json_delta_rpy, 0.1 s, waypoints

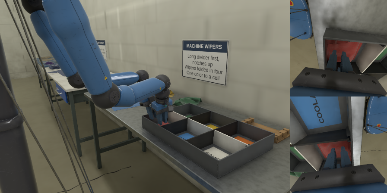R 536 -37 79, 14 22 -96, -99 3 -14, 18. L 537 44 79, 13 -24 -96, 99 -3 14, 17. Base. Camera -44 -847 512, 49 82 -29, 85 -53 -5

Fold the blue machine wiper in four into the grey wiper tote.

{"right": {"position": {"x": -1.9, "y": 0.4, "z": 24.4}, "rotation": {"roll": 0.0, "pitch": 0.2, "yaw": 0.0}}, "left": {"position": {"x": -2.9, "y": 3.8, "z": 24.5}, "rotation": {"roll": -0.4, "pitch": 0.1, "yaw": 0.1}}, "base": {"forward": 0.2, "left": -0.4, "turn_left": 0.0}}
